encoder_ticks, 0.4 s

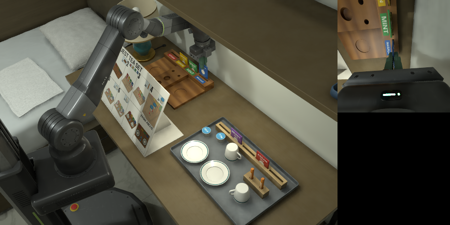R joints -24 64 43 0 73 102, 720 227 110, 0 0 -100, 98 21 0, 3. Torso joints 451. Base. Camera 187 -904 1126, 20 66 -72, 92 -38 -10
1771,2771,2542,2046,2876,3214,3,451,0,0,2048

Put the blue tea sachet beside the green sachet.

1771,2778,2546,2046,2865,3214,0,451,0,0,2048
